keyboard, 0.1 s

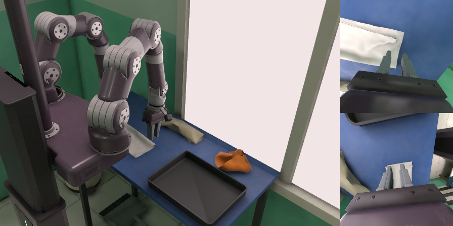R -58 937 1170, -9 99 -9, -68 -13 -72, 22. L -255 1000 1349, 3 100 -2, -71 3 70, 30. Base. Camera 1041, 1 58 82, 100 -1 0

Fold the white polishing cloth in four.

R> d16 r6 s5 i1 L> f2
